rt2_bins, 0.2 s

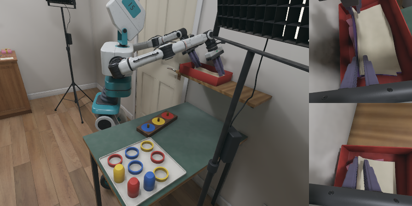R 728 -226 369, 47 -25 -85, -79 -54 -28, 16. L 620 -68 372, 52 -36 -78, -79 -54 -28, 16. Base. Camera 120 -1281 723, 14 87 -48, 99 -12 8

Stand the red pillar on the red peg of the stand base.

0 133 131 130 135 119 126 223 132 130 129 135 117 126 224 128 128 128
